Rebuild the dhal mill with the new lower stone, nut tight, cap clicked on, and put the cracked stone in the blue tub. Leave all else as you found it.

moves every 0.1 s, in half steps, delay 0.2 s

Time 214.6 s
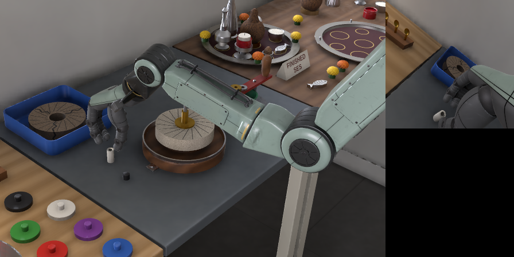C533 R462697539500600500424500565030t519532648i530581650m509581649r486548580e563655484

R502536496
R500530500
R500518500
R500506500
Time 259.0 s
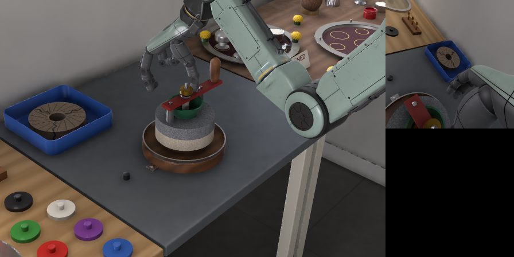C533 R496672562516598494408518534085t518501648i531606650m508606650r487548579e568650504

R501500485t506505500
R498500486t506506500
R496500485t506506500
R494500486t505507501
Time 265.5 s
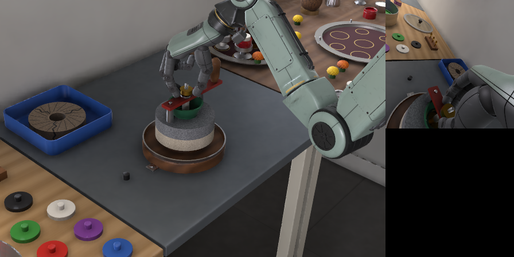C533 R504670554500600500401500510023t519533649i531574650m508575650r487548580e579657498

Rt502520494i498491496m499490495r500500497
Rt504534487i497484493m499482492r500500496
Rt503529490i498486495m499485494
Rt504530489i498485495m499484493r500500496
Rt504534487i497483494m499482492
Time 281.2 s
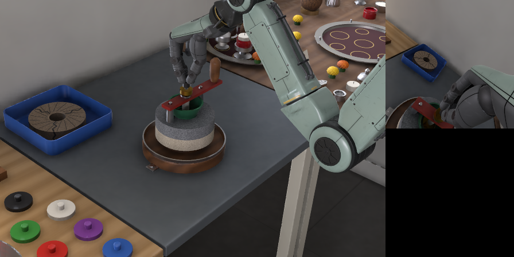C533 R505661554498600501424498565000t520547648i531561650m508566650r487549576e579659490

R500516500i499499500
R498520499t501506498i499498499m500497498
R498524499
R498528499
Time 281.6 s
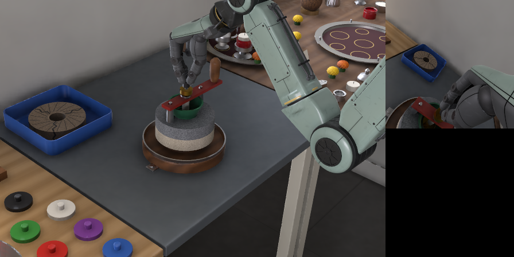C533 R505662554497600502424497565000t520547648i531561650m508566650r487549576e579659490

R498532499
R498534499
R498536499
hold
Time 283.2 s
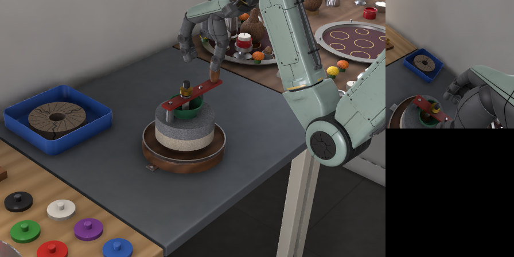C533 R514647548498600502424497565057t520518649i531594650m508595650r487549580e578658493

hold
hold
hold
hold
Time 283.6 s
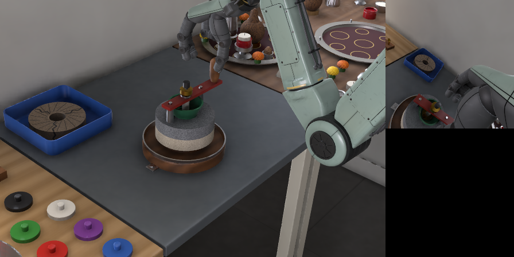C533 R513647548498600501424498565060t520517649i531596650m508596650r487549580e577658493

hold
hold
hold
hold
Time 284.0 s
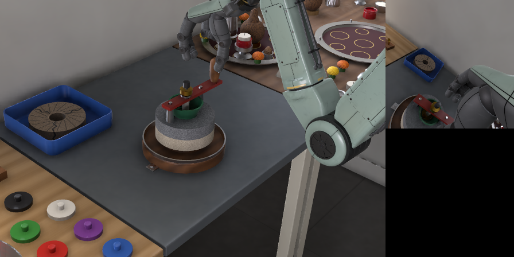C533 R513647548498600501424498565060t520517649i531596650m508596650r487549580e577658493

hold
hold
hold
hold
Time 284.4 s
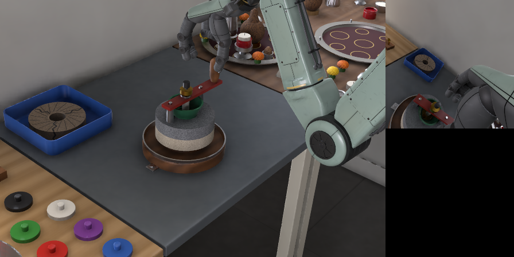C533 R513647548498600501424498565060t520517649i531596650m508596650r487549580e577658493

done
